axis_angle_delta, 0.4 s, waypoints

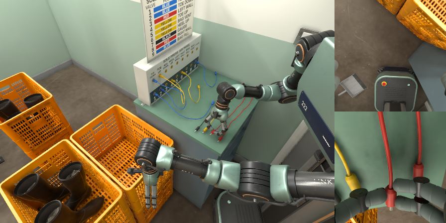R 341 -239 30, 12 28 -95, -77 64 9, 7, tips 0 -12 129, 12 11 131, -12 12 131. L 614 82 87, 0 0 -100, 0 -100 0, 126, tips 0 75 145, 12 -74 147, -12 -74 147. Base. Camera 528 387 823, 6 -69 -72, -100 -7 -2

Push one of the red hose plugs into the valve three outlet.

right position: 14.0 6.6 5.3; rotation: 0.19 0.03 -0.98 17.5; gripper: 0.0; thumb: 0.0 1.4 -0.9; index: 0.0 -1.2 -0.7; middle: 0.0 -1.3 -0.7
left position: 0.1 0.1 -0.1; rotation: -0.74 0.65 0.17 0.1
base: 0.0 0.0 0.0
